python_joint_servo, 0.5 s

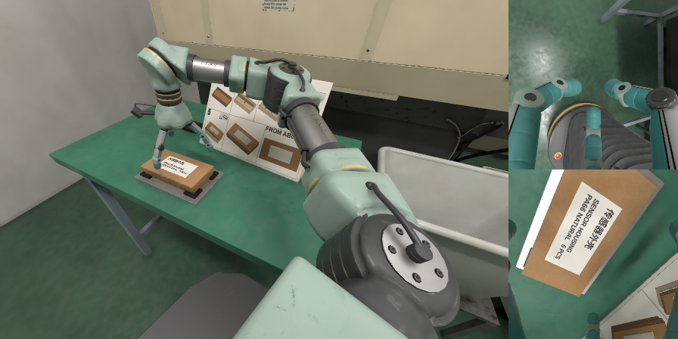R joints 104 42 -93 82 -120 114 -104, 577 -278 95, 9 2 -100, 28 -96 0, 142, tips 0 -90 142, 77 45 142, -77 45 142. L joints 92 82 -81 133 -118 79 -13, 431 312 69, 47 -27 -84, 57 -63 52, 31, tips 0 23 146, 20 -12 147, -20 -12 146. Torso joints 247. Base. Head -48 41. Camera 83 -61 441, 50 -56 -66, -74 -67 0
right.servo_j([1.812, 0.736, -1.619, 1.431, -2.102, 1.986, -1.813])
right.gripper.move(0.142)
right.move_thumb(0.000, -0.090, 0.142)
right.move_index(0.077, 0.045, 0.142)
right.move_middle(-0.077, 0.045, 0.142)
left.servo_j([1.607, 1.423, -1.421, 2.326, -2.060, 1.384, -0.234])
left.gripper.move(0.031)
left.move_thumb(0.000, 0.023, 0.146)
left.move_index(0.020, -0.012, 0.147)
left.move_middle(-0.020, -0.012, 0.146)
torso.move(0.247)
base.move(0.000, 0.000, 0.000)
head.move(-0.837, 0.714)

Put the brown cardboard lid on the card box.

right.servo_j([1.843, 1.043, -1.426, 2.005, -2.211, 1.807, -1.444])
right.move_middle(-0.077, 0.045, 0.143)
left.servo_j([1.606, 1.420, -1.422, 2.321, -2.060, 1.383, -0.235])
left.move_thumb(0.000, 0.023, 0.147)
left.move_middle(-0.020, -0.011, 0.146)
head.move(-0.835, 0.715)
